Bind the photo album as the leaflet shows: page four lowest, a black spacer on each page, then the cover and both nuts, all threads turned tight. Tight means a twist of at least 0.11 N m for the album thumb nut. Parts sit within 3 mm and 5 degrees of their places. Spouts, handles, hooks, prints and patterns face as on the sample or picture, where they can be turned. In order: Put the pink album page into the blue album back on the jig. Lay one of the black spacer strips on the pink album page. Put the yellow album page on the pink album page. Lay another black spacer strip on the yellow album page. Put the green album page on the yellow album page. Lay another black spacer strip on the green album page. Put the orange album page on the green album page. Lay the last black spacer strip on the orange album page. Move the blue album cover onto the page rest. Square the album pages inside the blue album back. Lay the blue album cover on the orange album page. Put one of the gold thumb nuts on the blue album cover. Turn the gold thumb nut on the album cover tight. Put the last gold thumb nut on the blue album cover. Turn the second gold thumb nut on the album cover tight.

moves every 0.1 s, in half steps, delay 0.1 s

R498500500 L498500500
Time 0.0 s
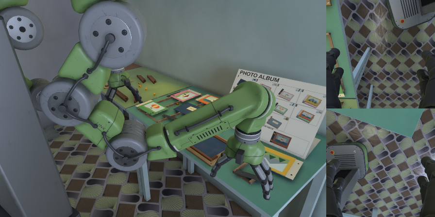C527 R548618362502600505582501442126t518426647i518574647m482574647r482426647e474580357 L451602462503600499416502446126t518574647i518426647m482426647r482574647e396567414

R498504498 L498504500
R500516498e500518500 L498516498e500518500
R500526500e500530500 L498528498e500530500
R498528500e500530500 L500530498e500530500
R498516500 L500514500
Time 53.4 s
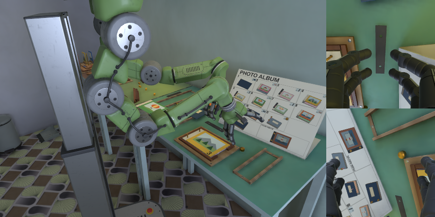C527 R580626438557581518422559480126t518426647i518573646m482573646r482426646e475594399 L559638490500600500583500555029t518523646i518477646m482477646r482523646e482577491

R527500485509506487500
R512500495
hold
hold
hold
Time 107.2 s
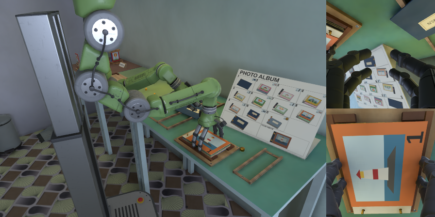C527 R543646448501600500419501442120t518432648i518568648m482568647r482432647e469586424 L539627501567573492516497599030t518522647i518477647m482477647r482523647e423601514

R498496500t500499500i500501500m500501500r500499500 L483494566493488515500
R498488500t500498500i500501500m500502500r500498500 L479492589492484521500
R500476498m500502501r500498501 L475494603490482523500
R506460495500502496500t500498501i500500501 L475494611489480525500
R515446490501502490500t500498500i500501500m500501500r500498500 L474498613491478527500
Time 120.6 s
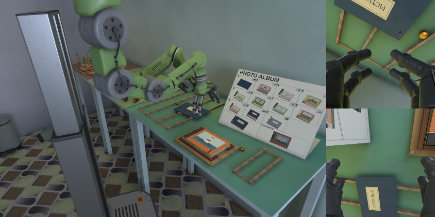C527 R550631503520598501423516438126t518426647i518573647m482574646r482426647e483579448 L535624555536589528411524539030t518523647i518477646m482477646r482523646e444599518

R459522593500492520500 L481504607505480475500
R466520580500494518500 L479506605505480475500
R473516565501496514500 L476506601503482476500
R480512542503498510500 L479508587504486477500
R486508524503498506500 L481508570502488482500
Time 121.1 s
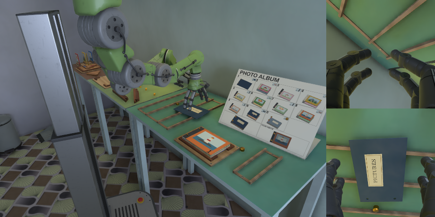C527 R540636526503600499425502434126t518426647i518573647m482574646r482426647e490570465 L530625583548579538412541525030t518523647i518477646m482477646r482523646e438601521

R495502509 L485504546503490488500
L491502525501494492500
L495502509
hold
hold
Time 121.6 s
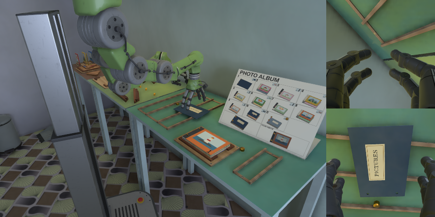C527 R538638529500600500426500433126t518426647i518573647m482574646r482426647e491569468 L527627595553573542416550520030t518523647i518477646m482477646r482523646e436602521

hold
hold
hold
L499496494
hold
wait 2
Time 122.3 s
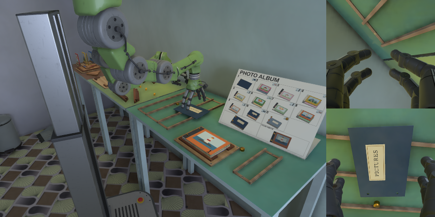C527 R538638529500600500426501433126t518426647i518573647m482574646r482426647e491569468 L527627595553573543415550520030t518523647i518477646m482477646r482523646e436602521

R498506496
R498516496
R498530496
R498540496
R496542496
R498536496
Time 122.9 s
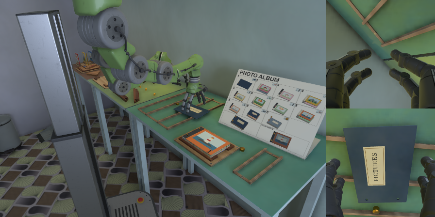C527 R538644529500600500426500433126t518426647i518573647m482574646r482426647e491570468 L527627595553573543415550520030t518523647i518477646m482477646r482523646e436602521

R498524498
R498514496
R498506498
hold
hold
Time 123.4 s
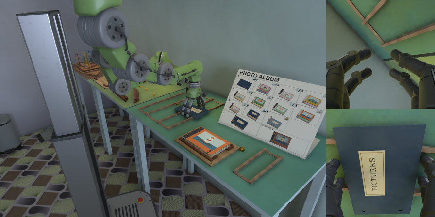C527 R538650529500600500426500433126t518426647i518573647m482574646r482426647e492571468 L527627595553573543415550520030t518523647i518477646m482477646r482523646e436602521

hold
Rt500505500i500496500m500495500r500505500
hold
Ri500496500m500495500
Rt500501500i500496500m500498500r500503500
Ri500497501m500496502r500503501
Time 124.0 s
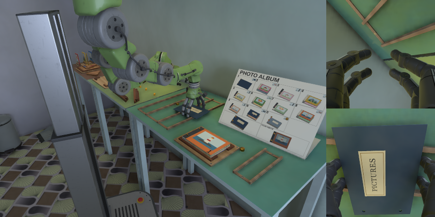C527 R538650529500600500426500433123t518430647i518569647m482570646r482430647e492571468 L527627595553573543415550520030t518523647i518477646m482477646r482523646e436602521

Rt500506502i500490503m500489503r500511503
Rt500512503i500483504m500481504r500518504
Rt500513503i500482504m500480504r500519504
Rr500519504
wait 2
R500488496
R500474496
R499452494
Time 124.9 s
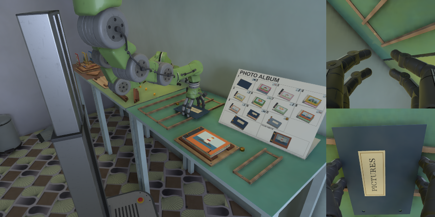C527 R538649529500600500426501433120t518432647i518568648m482568647r482432647e492571468 L527627595553573543415550520030t518523647i518477646m482477646r482523646e436602521

R498436484
R505434451
R509448415500502502500
R511464390498504502500
R514476382498504502500
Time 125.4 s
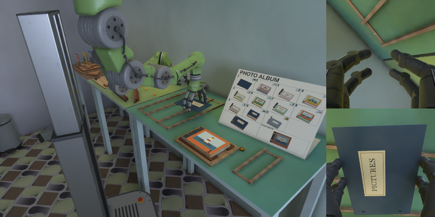C527 R540636520501600501425501433120t518432647i518568648m482568647r482432647e489573460 L527627595553573542416550520030t518523647i518477646m482477646r482523646e436602521

R514488380498504500500
R514494380498504500500
R514498382498504500500e480506440 Le502502502
R516502380498506500500
R514506380
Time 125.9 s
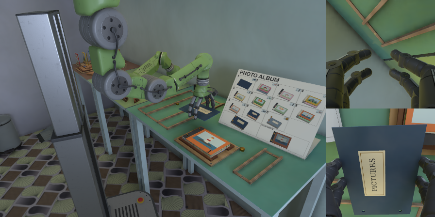C527 R544632490501600501423501436120t518432647i518568648m482568647r482432647e483578442 L527627595553573542416550520030t518523647i518477646m482477646r482523646e436602521

R514508380498504500500
R514512380498504502500
R514516382498506502500
R514518384498504500500
R514520388498504498500
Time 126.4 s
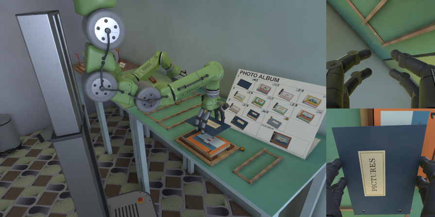C527 R548635460500600501420500440120t518432647i518568648m482568647r482432647e478580429 L527627595553573542416550520030t518523647i518477646m482477646r482523646e436602521

R512520400
R508516419498504500500
R506512443
R504506463
R500502484
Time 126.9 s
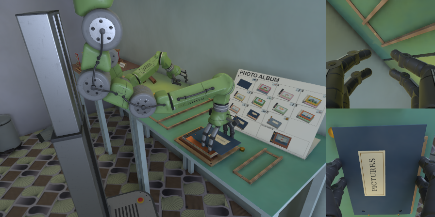C527 R552639437500600501418500442120t518432647i518568648m482568647r482432647e476582423 L527627594553573543416550520030t518523647i518477646m482477646r482523646e436602521

hold
hold
hold
hold
R500498498
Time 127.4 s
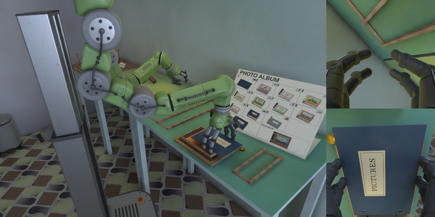C527 R552640435500600500418500442120t518432647i518568648m482568647r482432647e476582423 L527627595553573543415550520030t518523647i518477646m482477646r482523646e436602521

R496498502
R493500509
R484500520
R475502531
R470502539m500482504r500519504
R468502544
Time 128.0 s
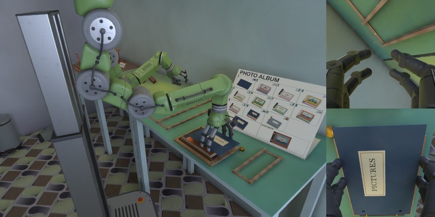C527 R550640439500600500418500442120t518432647i518568648m482568647r482432647e474583423 L527627594553573543415550520030t518523647i518477646m482477646r482523646e436602521

R474502537
R481502526
R488500515
R494502505
R498504500
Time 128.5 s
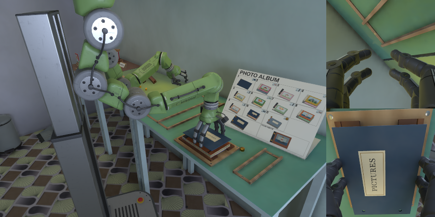C527 R544641447500600500418500442120t518432647i518568648m482568647r482432647e470584424 L527627595553573543415550520030t518523647i518477646m482477646r482523646e436602521

R498508498
R498510498
R498512498
R500512498
R498512500
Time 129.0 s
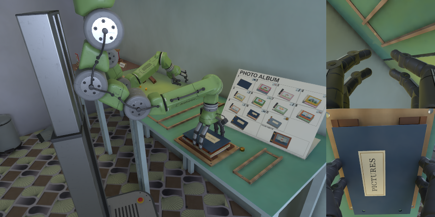C527 R544643447500600500418500442120t518432647i518568648m482568647r482432647e470584424 L527627595553573543415550520030t518523647i518477646m482477646r482523646e436602521

R498510500
R500506498
R500504498
hold
hold
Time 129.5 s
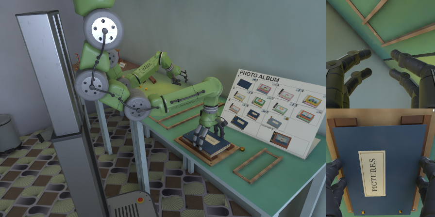C527 R544645448500600500418500442120t518432647i518568648m482568647r482432647e470585424 L527627595553573543415550520030t518523647i518477646m482477646r482523646e436602521

hold
R498498498
R500496500500500498500
R500494500498500496500
R500494500
L498498498
R500502500
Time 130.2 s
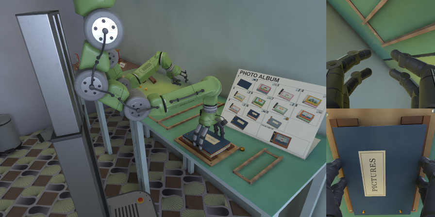C527 R544645448502600499418501442120t518432647i518568648m482568647r482432648e470585424 L527627595553573543415550520030t518523647i518477646m482477646r482523646e436602521

R498504500
R498504498
hold
hold
hold
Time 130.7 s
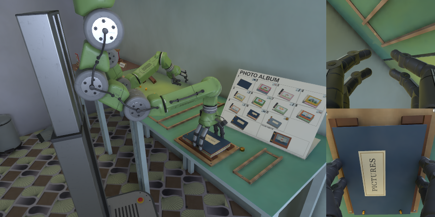C527 R544645448502600499418501442120t518432647i518568648m482568647r482432648e470585424 L527627594553573543415550520030t518523647i518477646m482477646r482523646e436602521

Rt500506501i500491502m500491502r500510502 L497498494502506504500
Rt499500500i500500501m500500501r500500501 L497498490507514509500
Rt500499500i500501500m500501500r500499500 L496500480512526521500
R500498500t500502500i500498500m500498500r500501500 L493500473515538531500
R500488500t501508501i500490502m500489502r500510502 L492502463518554540500
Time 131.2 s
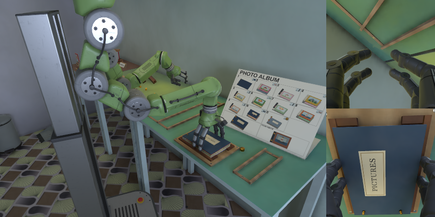C527 R544645448502600499418501442124t518430647i518570647m482570647r482430647e470585424 L527627592551576540414539534030t518523647i518477646m482477646r482523646e436602521

R500476498500502498500t500513502i500482503m500482503r500518503 L489504457519566546500
R507458493501510494500t500514503i500479504m500479504r500520504 L489504455519572546500
R521442488503520488500 L489506453519578544500
R547440473507546473500r500517503 L489508453516582543500
R574444460514570458500i500481504r500514502 L489510453512584541500
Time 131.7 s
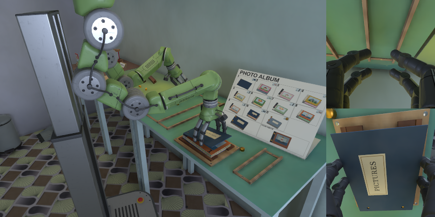C527 R546637447507600500414506450120t517433647i518569647m482571646r482435648e469584424 L524629580538589526444500583030t518523647i518477646m482477646r482523646e440600523

R589460448521582452500i500480504 L493512452510584537500
R599470451529582449500t500500499i500492501m500480505r500501500 L495514450508586535500
R608484453537580446500t500495498i500491502m500474509r500494499 L497518452503588532500
R616496458540576444500t500495499m500467514 L501522456501588530500
R607510469541568447500t500499499i500467512m500474508r500498499 L506524459499588526500
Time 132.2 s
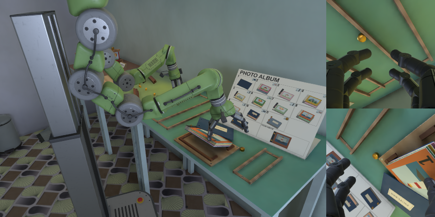C527 R567625432545589505413543524126t518441648i518606625m482566647r482443649e467590420 L520632565521598507527487595030t518523647i518477646m482477646r482523646e446597525

R509508507498498502500t500502500i500451524m500488502r500503500 L513506507500496500500 B500500500
R490526521491488511500t500504500i500444532m500491501r500505500 B500500500
R480540520t500504501i500443532m500492501r500506501
Rt500504501i500448524m500493501r500506501
Rt500504501i500451520m500494501r500506501
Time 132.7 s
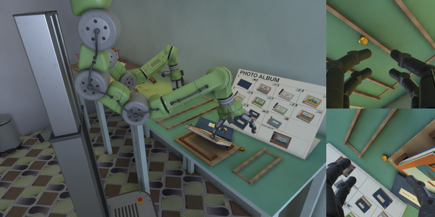C527 R569624431538592507409536522126t518445649i518601630m482551649r482449650e471588420 L522633567521598507526488596030t518523647i518477646m482477646r482523646e446597525

Rt500504500m500494500r500505500 L498498496
R512514501i500450520r500504500
R512512503t500503500i500449519m500496500r500504500
Rt500503499i500448517m500496499r500504499
R516510502t500504499i500448517m500496499r500504499
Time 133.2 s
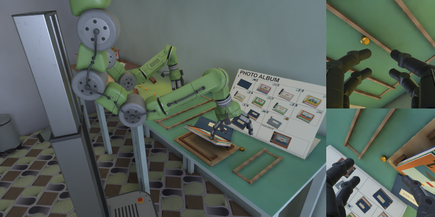C527 R567624431541591507411538524126t518449649i518597632m482545650r482454650e469589420 L520632566521597507526487596030t518523647i518477646m482477646r482523646e446597525

R516510500t500504499i500448516m500496499r500504499
R516512500t500505499i500446515m500495499r500505499
R516512500t500506499i500446514m500495499r500506498
R516512500t500506499i500444513m500494498r500506498
R516512500t500506499i500443512m500494498r500506498
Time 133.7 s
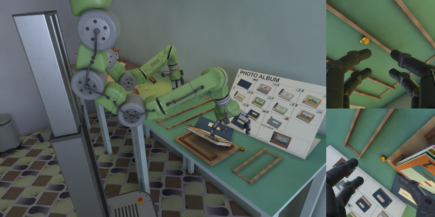C527 R566623430541591506411538525117t518457647i518591635m482538648r482462648e469588420 L520633566521597507526487596030t518523647i518477646m482477646r482523646e446597525

R516512502t500506499i500444510m500494498r500505498
R518514502t500505499i500445509m500495499r500505499
Rt500505499i500445508m500495499r500505499
Rt500510499i500441507m500490498r500510498
Rt500510499i500441506m500491498r500510498
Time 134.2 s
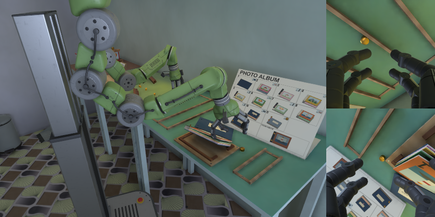C527 R565622430540591506411538525099t518466646i518581638m482530646r482470646e468588420 L520632566521597507526487596030t518523647i518477646m482477646r482523646e446597525

Rt500509499i500440505m500491498r500509498
Rt500507499i500439505m500493499r500507499
Rt500505499i500439504m500494499r500506499
Rt500505499i500440503m500495499r500505499
Rt500504499i500442502m500496499r500504499
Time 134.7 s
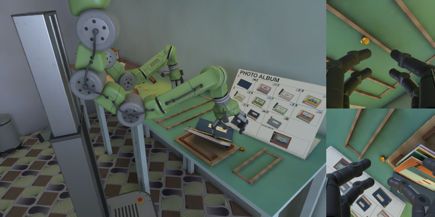C527 R565621430540591506411538525076t518478644i518571640m482518643r482482643e468588420 L520632566521597507526487596030t518523647i518477646m482477646r482523646e446597525

Rt500504499i500445501m500496499r500504499
Rt500504499i500459499m500495499r500504499
Rt500506499i500486501m500494499r500506499
Rt500506500i500496503m500494499r500506499
Rt500493503i500514507m500511504r500490504
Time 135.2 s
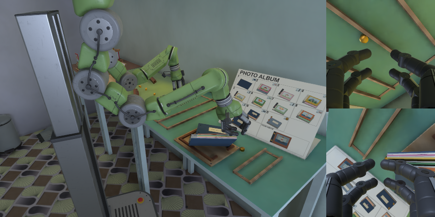C527 R569623430544589505413542526004t518485643i518506638m482511642r482488642e468589420 L522633566521598507526487596030t518523647i518477646m482477646r482523646e446597525

Rt500491504i500521508
Rt500491503i500526509
Ri500523506
Ri500505502r500498501
Ri500496499
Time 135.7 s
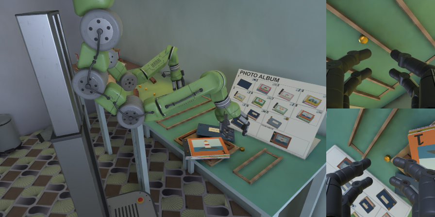C527 R569624431546589505414543527037t518477647i518530648m482523646r482478646e466590420 L522633567521598507526487596030t518523647i518477646m482477646r482523646e446597525

Ri500492498
hold
hold
hold
hold
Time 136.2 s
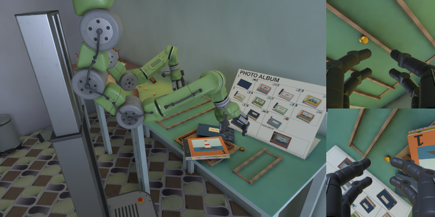C527 R568624431546588505414543527031t518477647i518524646m482523646r482477647e465590420 L521633566521598507526487596030t518523647i518477646m482477646r482523646e446597525

hold
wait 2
Rt500499500i500501500r500499500 Lt500501500i500499500m500499500r500501500
R498498498498498500500t500494500i500506500m500506501r500494500 L498498496t500507500i500493500m500493500r500506500
R496498498496494502500t500488500i500512500m500512501r500488500 L499498492t500512500i500488500m500488500r500512500
R492498497492486503500t500484500i500516500m500517500r500484500 L503496486498500502500t500516500i500483500m500483500r500516500
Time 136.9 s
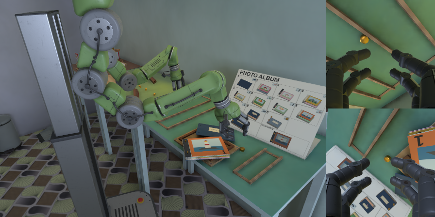C527 R568624430546589505413543525041t518471647i518528647m482528647r482472647e466590420 L521633566521598507526487596041t518529647i518472646m482472646r482528646e445597524

R489498495488478505500t500482500i500518500m500519500r500482500 L504496481t500517500i500482500m500482500r500518500
R487496493485472508500t500482500i500519500m500519500r500481500 L505494473498500502500t500518500i500481500m500481500r500519500
R485496493483464508500t500482500i500519500m500519500r500481500 L507494467498500504500t500518500i500481500m500481500r500519500
R481498492479456510500t500482500i500519500m500519500r500481500 L510492459498500504500t500516500i500481500m500481500r500519500
R479498490477450512500t500482500i500519500m500519500r500481500 L511492453498500504500t500518500i500481500m500481500r500519500
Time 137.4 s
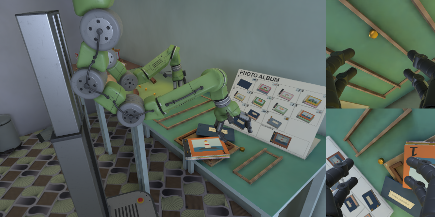C527 R565624429539592504408539494096t518443647i518556647m482556647r482444647e467588420 L524632558518598506526489596096t518556647i518444647m482444647r482556647e447596523

R479496490477446514500t500482499i500518499m500518499r500482499 L511492447496500504500t500516500i500482500m500482500r500518500
R477496490479442514500t500489500 L512492442497500506500t500510501
R477498488481442514500i500506500 L514492440497500506500t500506500r500506500
R477500488481442514500t500499500m500502500r500498500 L516492440497500506500t500504499
R477500490484440516500 L514492440496500504500t500502499
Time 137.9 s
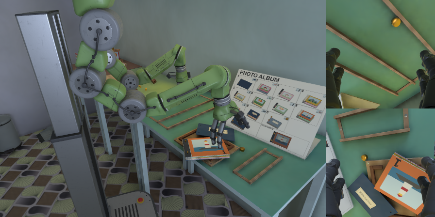C527 R560624426527596503418525448126t518426647i518574646m482574646r482426646e468584420 L527630545513599504526493596126t518573647i518426647m482426647r482574647e450595521

R477500490486440516500 L514494440496502504500
R477500490488440515500 L514496440497500506500
R477502490488440515500 L514496440497500506500
R477502490490440515500 L514496440497500506500
R477502490492442515500 L514498440496500504500
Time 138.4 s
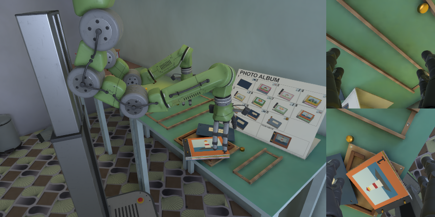C527 R554624424513599501455507411126t518426647i518574647m482574646r482426647e470580419 L531629530508600502527496596126t518574646i518426647m482426647r482574647e454594518

R479502490495448513500 L516498440496500504500
R481502492497454510500 L514500440497500506500
R485502493497464510500 L514498440497500506500
R487500495497472508500 L512500440496500504500
R492500499498482504500 L514502440494500505500
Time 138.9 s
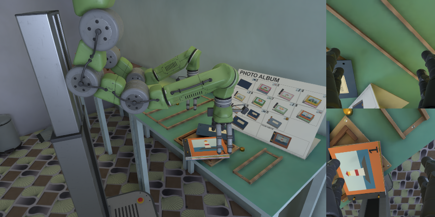C527 R549625421502600500495500400126t518426647i518574647m482574646r482426647e472575419 L536629514502600499527500596126t518574646i518426647m482426647r482574647e461591514

R494500499500488502500 L514504440495500507500
L514502442497500506500
L514504442496500504500
L514504440496500504500
L512506440496500504500
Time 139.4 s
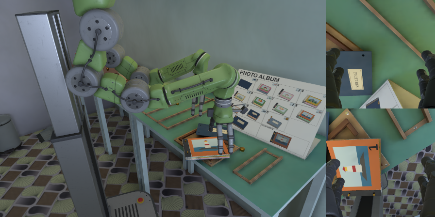C527 R549625421500600500502500400126t518426647i518574647m482574646r482426647e472574419 L540631498497600496526505596126t518574646i518426647m482426647r482574647e467589510

L512506442496500504500
L514506444496500504500
L513506446496500504500
L511506451496500504500
L508506459496500504500
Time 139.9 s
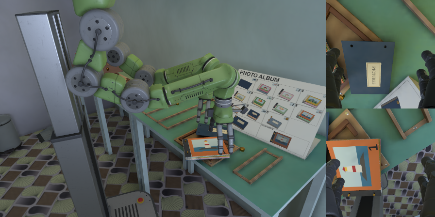C527 R549625421500600500502500400126t518426647i518574647m482574646r482426647e472574419 L545633482492599494526508596126t518574646i518426647m482426647r482574647e476585503

L506504465
L505504471498500502500
L504502479
L503500486
L499502492
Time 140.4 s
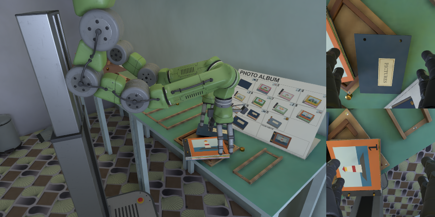C527 R549625421500600500502500400126t518426647i518574647m482574646r482426647e472574419 L546634475489599493526510596126t518574646i518426647m482426647r482574647e479582500

L498500498498500500500
hold
hold
hold
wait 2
R494498505 L496498504
